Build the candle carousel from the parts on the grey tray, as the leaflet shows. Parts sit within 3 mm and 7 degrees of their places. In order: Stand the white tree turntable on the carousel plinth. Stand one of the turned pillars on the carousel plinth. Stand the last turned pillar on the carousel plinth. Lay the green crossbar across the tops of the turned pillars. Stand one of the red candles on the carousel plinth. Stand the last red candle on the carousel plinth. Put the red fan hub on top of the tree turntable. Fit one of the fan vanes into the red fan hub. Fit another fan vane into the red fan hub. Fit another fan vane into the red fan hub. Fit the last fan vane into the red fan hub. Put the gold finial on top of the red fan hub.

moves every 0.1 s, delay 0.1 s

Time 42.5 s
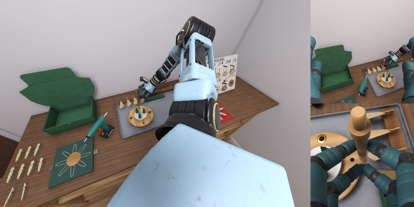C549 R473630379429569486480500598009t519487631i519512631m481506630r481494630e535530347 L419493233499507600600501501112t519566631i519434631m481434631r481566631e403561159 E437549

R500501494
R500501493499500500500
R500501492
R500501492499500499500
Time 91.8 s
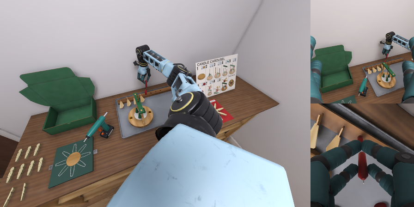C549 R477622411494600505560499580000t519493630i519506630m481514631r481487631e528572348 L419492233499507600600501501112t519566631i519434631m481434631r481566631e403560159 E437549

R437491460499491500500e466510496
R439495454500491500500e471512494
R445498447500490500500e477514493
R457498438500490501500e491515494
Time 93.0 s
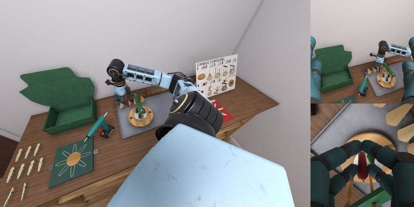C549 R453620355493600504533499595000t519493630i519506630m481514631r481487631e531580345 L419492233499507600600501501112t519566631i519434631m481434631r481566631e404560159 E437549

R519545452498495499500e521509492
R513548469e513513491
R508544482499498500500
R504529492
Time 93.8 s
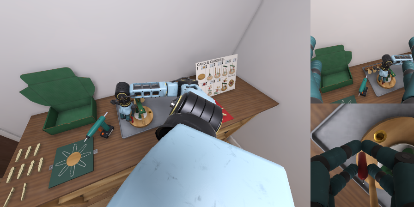C549 R459638340493600502527500596000t519493630i519506630m481514631r481487631e539583342 L419493233499507600600501501112t519566631i519434631m481434631r481566631e404560159 E437549

hold
R498501506
R494502513500500499500
R490504520501500499500
R487504523501500498500
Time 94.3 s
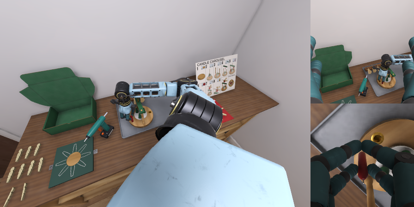C549 R458639342494600502527500596000t519493630i519506630m481514631r481487631e539584342 L419492233499507600600501501112t519566631i519434631m481434631r481566631e404560159 E437549

R488503522
R490503518501500499500
R494501512
hold
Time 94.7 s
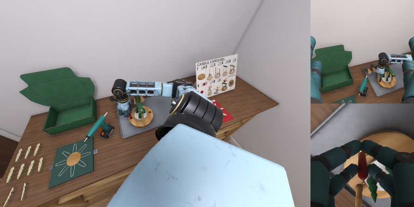C549 R454640349495600503527499596000t519493630i519506630m481514631r481487631e534586342 L419493233499507600600501501112t519566631i519434631m481434631r481566631e404560159 E437549

R500499502501500500500
hold
hold
R501500499
R501502500501500500500
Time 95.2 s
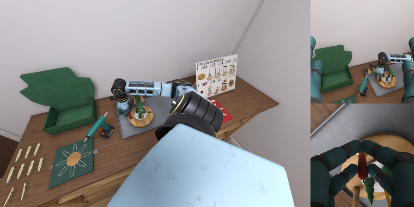C549 R454640350496600503527498596000t519493630i519506630m481514631r481487631e533586342 L419492233499507600600501501112t519566631i519434631m481434631r481566631e404560159 E437549

R501505500
R500506500
R500506499
R500506499
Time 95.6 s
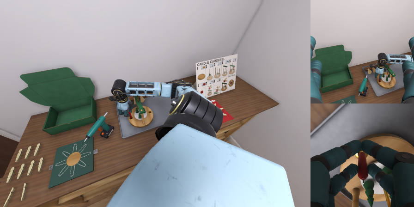C549 R454642350496600504527497596000t519493630i519506630m481514631r481487631e533586342 L419493233499507600600501501112t519566631i519434631m481434631r481566631e404560159 E437549

R501507499
R501507499
R501507499
R501506499501500501500
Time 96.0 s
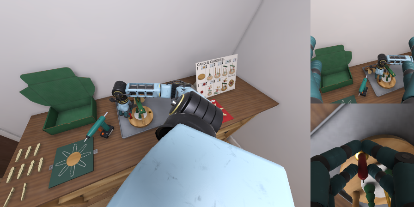C549 R454644350496600504527497596000t519493630i519506630m481514631r481487631e532587341 L419493233499507600600501501112t519566631i519434631m481434631r481566631e404560159 E437549

hold
hold
R501500499500500500500
hold
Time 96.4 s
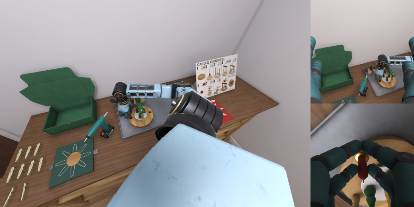C549 R454646350495600505527497596000t519493630i519506630m481514631r481487631e533588341 L419493233499507600600501501112t519566631i519434631m481434631r481566631e404560159 E437549

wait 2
Rt500499500i500500499m500498499r500502499
Rt500492501i500508501m500502500r500497500
Rt500488501i500513501m500506500r500493500
Ri500512501r500493500
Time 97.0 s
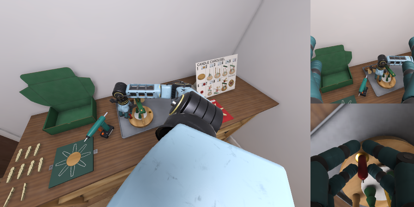C549 R454646350495600505527497596005t519488631i519510630m481515631r481486631e533588341 L419493233499507600600501501112t519566631i519434631m481434631r481566631e404560159 E437549

Rt500494500
Ri500504500r500498500
hold
hold
hold
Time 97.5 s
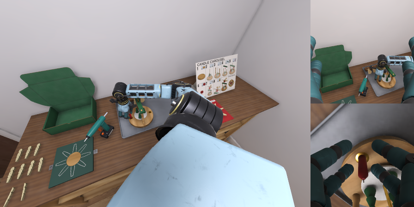C549 R454646350495600505527497596024t519480631i519520631m481520631r481480631e533588341 L419493233499507600600501501112t519566631i519434631m481434631r481566631e404560159 E437549

R501498500
R501490500
R501478500
R501461500
R500445501e498487508
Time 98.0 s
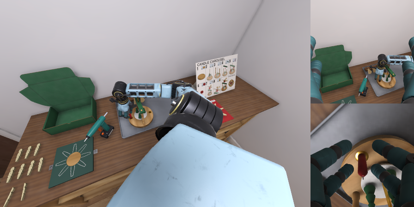C549 R454643350495600505527497596024t519480631i519520631m481520631r481480631e533587341 L419493233499507600600501501112t519566631i519434631m481434631r481566631e404560159 E437549

R501436507501501502500e497484509
R501433515501502503500
R502439530503505506500
R502450545504507509500
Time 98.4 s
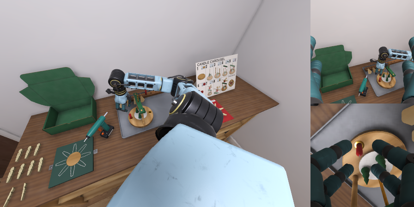C549 R454625352493600506528496596024t519480631i519520631m481520631r481480631e533582344 L419492233499507600600501501112t519566631i519434631m481434631r481566631e404560159 E437549

R504467558505509512500
R505481566506510514500
R512492568507512515500e525483500
R520497568508513516500e532479498
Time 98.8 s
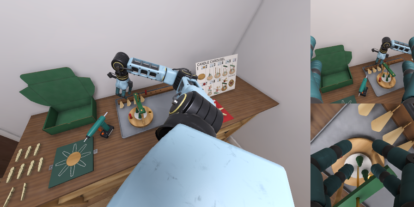C549 R454613368483598511536496593024t519480631i519520631m481520631r481480631e536575347 L419492233499507600600501501112t519566631i519434631m481434631r481566631e404560159 E437549

R529499562509512516500e539476495
R535499554509511516500e540488490
R541500547508510515500e537512481
R550503543508511515500
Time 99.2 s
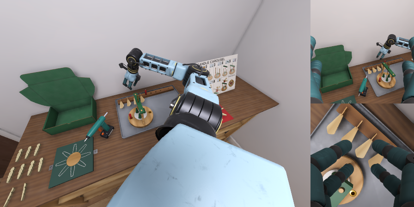C549 R461612389469593521549497587024t519480631i519520631m481520631r481480631e547569345 L419493233499507600600501501112t519566631i519434631m481434631r481566631e404561159 E437549

R556513540508511514500
R557529536507511512500
R549545529506509509500
R536557520504507506500
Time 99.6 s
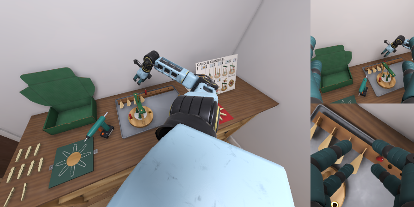C549 R475615402457585531558499582024t519480631i519520631m481520631r481480631e557581336 L419493233499507600600501501112t519566631i519434631m481434631r481566631e404561159 E437549

R523559512503505504500
R512554505
R506540501
hold
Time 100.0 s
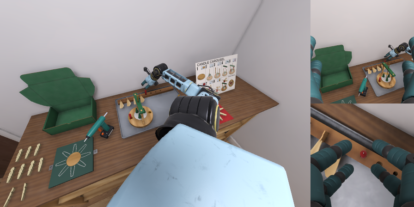C549 R484632408454581537563500578024t519480631i519520631m481520631r481480631e559589329 L419493233499507600600501501112t519566631i519434631m481434631r481566631e403561159 E437549

R501510498
hold
hold
hold
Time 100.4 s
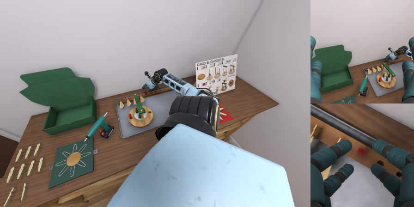C549 R485638408454581537563500578024t519480631i519520631m481520631r481480631e559590328 L419493233499507600600501501112t519566631i519434631m481434631r481566631e403561159 E437549

hold
R501506499
R501513499
R501523498
R501529498e493511496
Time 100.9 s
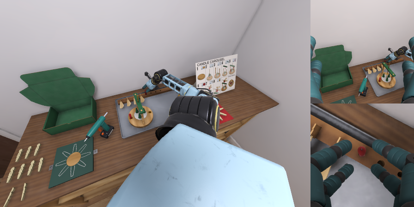C549 R485640408454581537563500577024t519480631i519520631m481520631r481480631e558591328 L419493233499507600600501501112t519566631i519434631m481434631r481566631e403561159 E437549

R500530498
R500525498
R500516498
hold
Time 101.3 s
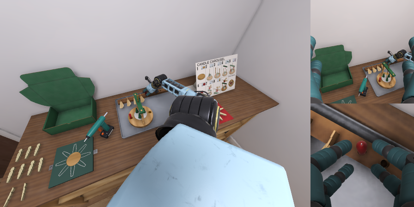C549 R485649407454581537563500578024t519480631i519520631m481520631r481480631e556594327 L419493233499507600600501501112t519566631i519434631m481434631r481566631e403561159 E437549

R501502499
hold
hold
hold
